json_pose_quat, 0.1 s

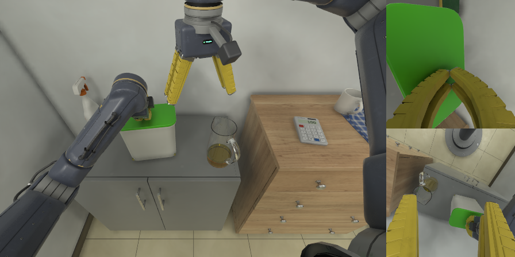R 430 -124 1249, 0 0 -100, -5 100 0, 110. L 671 26 1040, 64 -7 -77, 76 -8 64, 0. Camera 99 -21 1487, 68 -18 -71, -25 -97 0
{"right": {"position": [0.430, -0.124, 1.249], "rotation": [0.001, 0.025, -1.000, -0.001], "gripper": 0.110}, "left": {"position": [0.671, 0.026, 1.040], "rotation": [0.254, 0.700, 0.628, 0.226], "gripper": 0.000}}

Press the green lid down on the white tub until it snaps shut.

{"right": {"position": [0.429, -0.123, 1.249]}, "left": {"position": [0.658, 0.027, 1.057], "rotation": [0.269, 0.694, 0.623, 0.240], "gripper": 0.040}}
